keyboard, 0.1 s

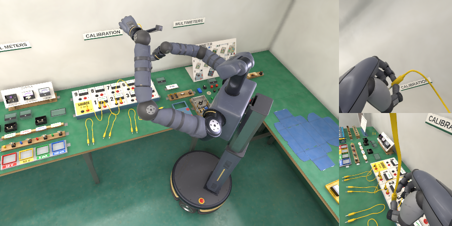R -92 1001 1108, -19 87 -46, -91 2 41, 11, tips 17 28 106, 17 66 107, 6 44 74, -10 41 66, -21 39 59. L -151 666 1062, -22 75 62, 48 64 -60, 0, tips 19 -36 105, 19 -56 107, 7 -45 63, -10 -43 56, -22 -41 51. Base. Camera 1343, 6 78 62, 100 -8 0

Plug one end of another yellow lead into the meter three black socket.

R> s1
